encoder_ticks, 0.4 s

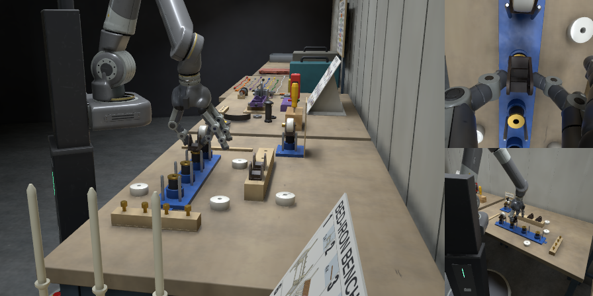R joints 31 12 -38 135 11 52 -69, 236 -290 110, 12 16 -98, 84 -55 1, 28, tips 0 -26 175, 30 97 176, 0 25 178, -30 97 176. Torso joints 767. Base. Camera -207 -1558 443, 37 89 -26, 92 -39 -1
2403,2184,1617,3582,2171,2645,1269,28,0,-26,175,30,97,176,0,25,178,-30,97,176,767,0,0,2048

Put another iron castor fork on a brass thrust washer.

2413,2204,1625,3588,2202,2623,1250,15,0,-27,175,30,97,176,0,26,178,-30,97,176,767,0,0,2048
